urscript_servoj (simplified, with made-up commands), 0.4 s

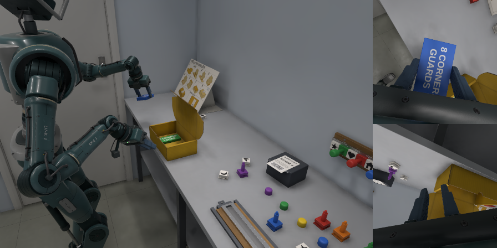R joints -19 43 -22 138 -4 -61 13, 370 -217 897, 75 7 -66, -43 81 -40, 24. L joints 43 41 -47 110 39 -101 -84, 490 237 948, 33 15 -93, 74 -66 16, 57. Torso joints 457. Base. Camera 108 -1113 1456, 38 81 -44, 90 -43 0
right: servoj([-0.3276, 0.7427, -0.3893, 2.4038, -0.0722, -1.0712, 0.2235])
right: rq_move(200)
left: servoj([0.7471, 0.7118, -0.8156, 1.9171, 0.6806, -1.7609, -1.4714])
left: rq_move(123)
set_torso([0.457])
set_base([0.000, 0.000, 0.0000])

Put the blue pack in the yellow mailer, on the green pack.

left: servoj([0.8135, 0.4936, -0.9843, 1.8424, 0.6366, -1.6501, -1.6450])
left: rq_move(130)
set_base([0.000, 0.000, 0.0001])
